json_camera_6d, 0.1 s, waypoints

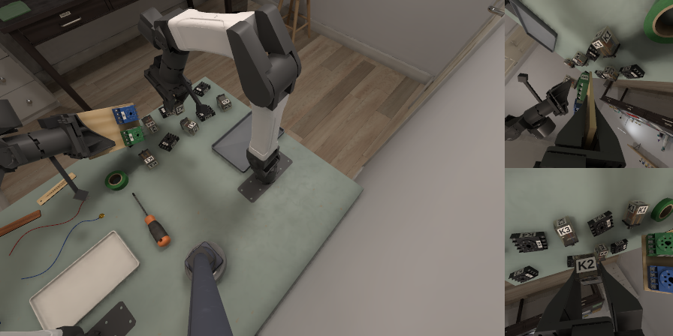R -236 -190 669, -48 35 81, -55 59 -58, 34. L -375 -62 571, 45 -41 79, -89 -9 45, 6. Camera 626, 0 -47 -88
{"right": {"position": [-0.236, -0.190, 0.669], "rotation": [0.682, 0.726, 0.092, -0.554, 0.594, -0.582], "gripper": 0.034}, "left": {"position": [-0.375, -0.062, 0.571], "rotation": [0.111, 0.907, 0.406, -0.887, -0.093, 0.451], "gripper": 0.006}}

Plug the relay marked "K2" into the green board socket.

{"right": {"position": [-0.237, -0.172, 0.653], "rotation": [0.692, 0.719, 0.067, -0.537, 0.575, -0.618], "gripper": 0.025}, "left": {"position": [-0.377, -0.065, 0.574], "rotation": [0.083, 0.898, 0.432, -0.890, -0.129, 0.438], "gripper": 0.000}}
